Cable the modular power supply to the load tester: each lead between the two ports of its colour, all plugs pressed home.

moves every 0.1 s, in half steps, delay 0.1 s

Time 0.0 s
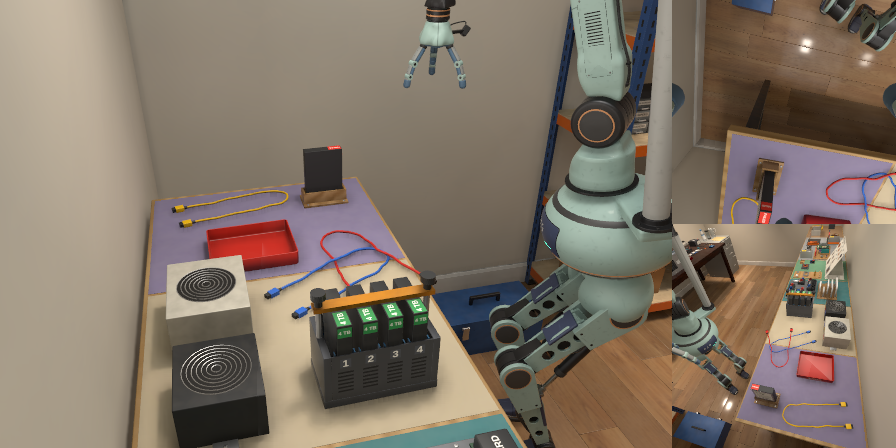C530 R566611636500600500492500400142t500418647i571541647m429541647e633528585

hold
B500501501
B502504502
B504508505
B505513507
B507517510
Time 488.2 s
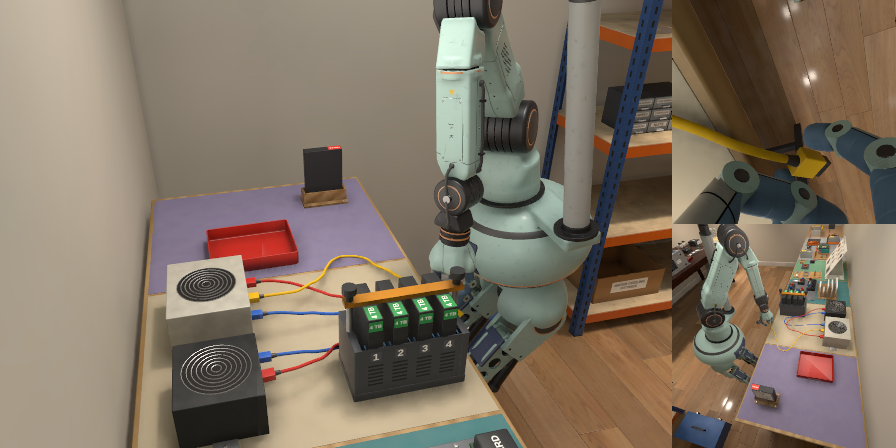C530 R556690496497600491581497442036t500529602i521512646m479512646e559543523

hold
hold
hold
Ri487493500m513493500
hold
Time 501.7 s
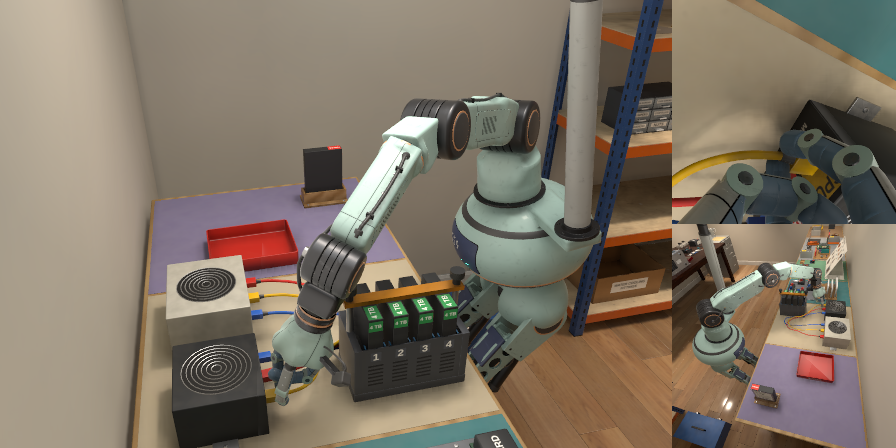C530 R478675421467594498407467485017t500529602i508503647m488504648e543591493

R497500501
R502498501
R502496501
R498496499
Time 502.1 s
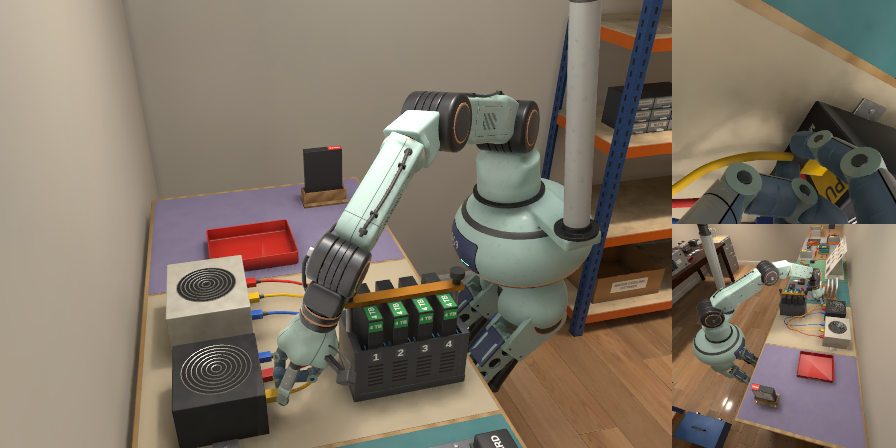C530 R480675422467594498407467485023t500529602i510510649m490511648e543588494

hold
Rm502488497
hold
hold
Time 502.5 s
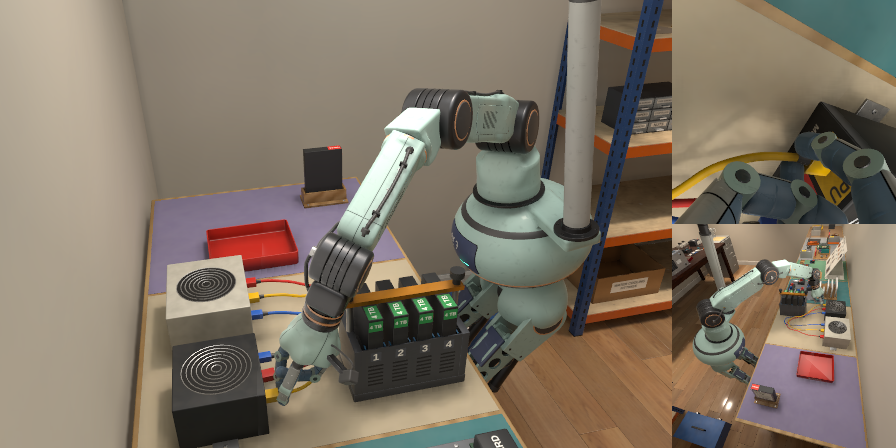C530 R481675422467594498407467485023t500529602i510511649m489510648e543588494

R498496499m503498498
R502496501m503495497
R504498501
R504498501
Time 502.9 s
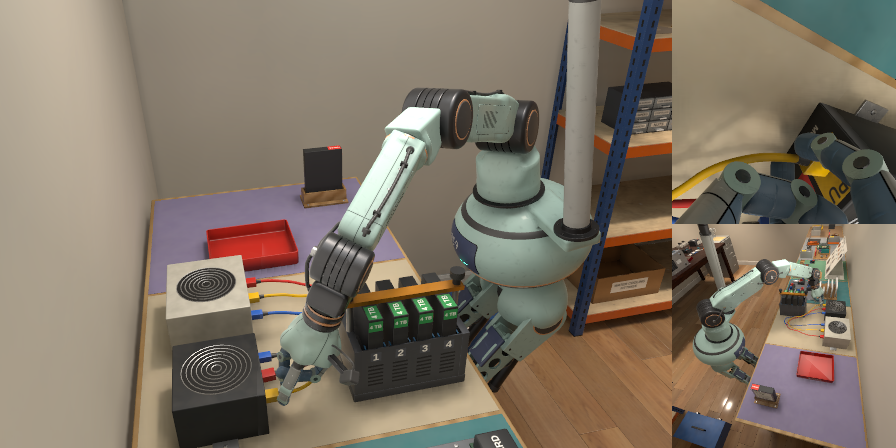C530 R481675422467594498407467484022t500529602i510513650m489504647e544587494

R502496501
hold
hold
Ri505503500m490506499
Ri507504500m490508499
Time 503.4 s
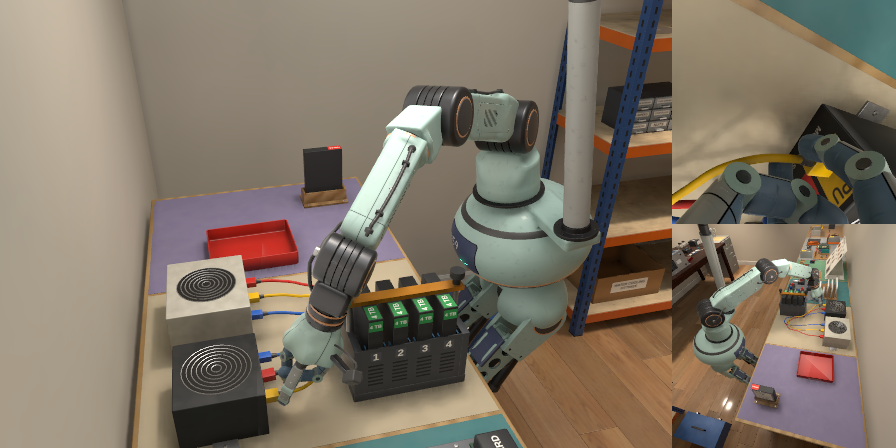C530 R482675422467594497407467484023t500529602i510515650m489504647e544586494

Ri510506501m491508500
Ri509507501
Ri505505501
Ri500497499
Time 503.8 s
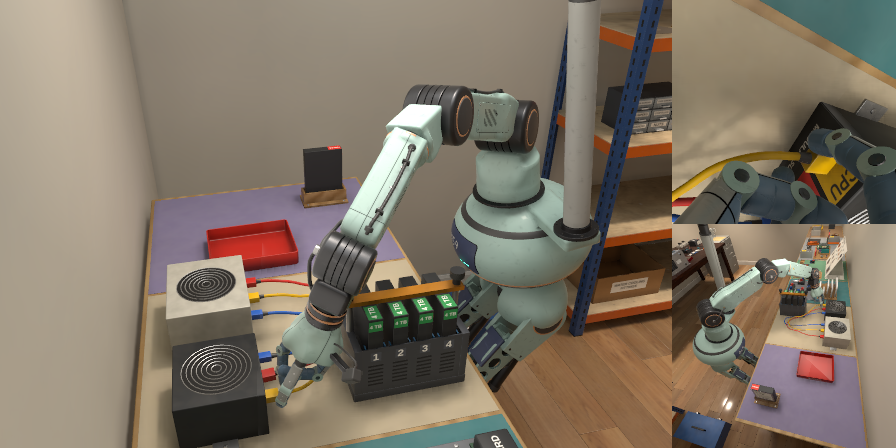C530 R482674422467594497407467485038t500529602i520521651m479511647e544586494

Ri499493497
Ri500492497
Ri501495497
hold
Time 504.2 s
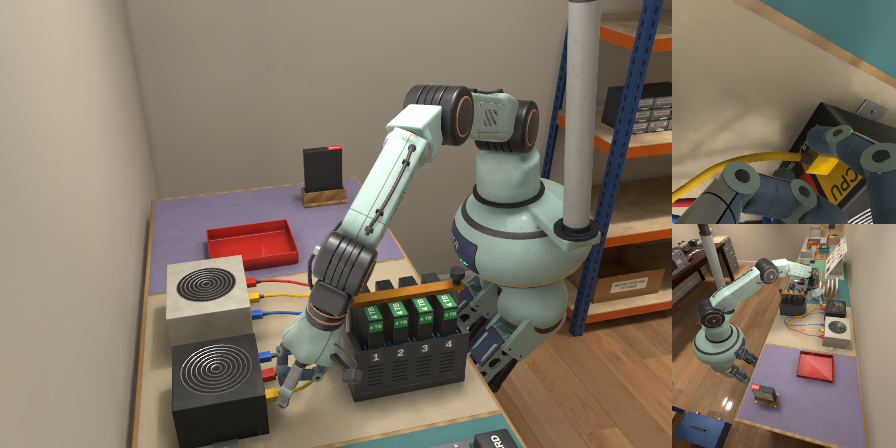C530 R482674422467594497407467485035t500529602i520514648m479512647e544586494

Ri501499499
hold
R500496500501500498500
R497472501499500489500
R497444501500500481500
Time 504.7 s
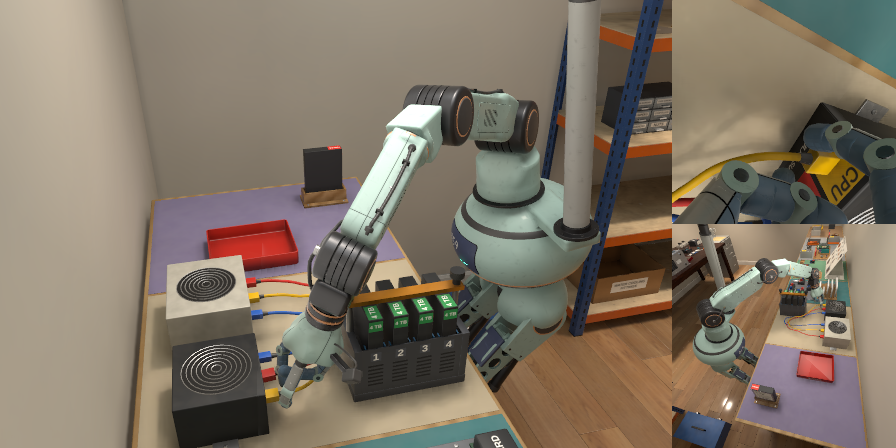C530 R482674422468595498406468485035t500529602i521513647m479512647e544586494

R499416504499498477500
R503400505501496479500
R504390508500496487500
R509390511502496494500
